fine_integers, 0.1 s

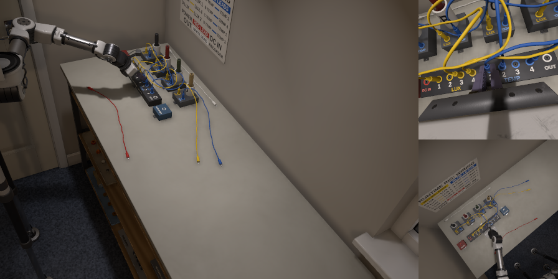R 830 186 914, 65 1 -76, 1 -100 0, 11. Base. Camera 228 -1294 2047, 42 59 -69, 86 -49 10
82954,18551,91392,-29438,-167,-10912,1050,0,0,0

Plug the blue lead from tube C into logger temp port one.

83037,18491,91042,-29479,-165,-10851,48,3,-3,-1
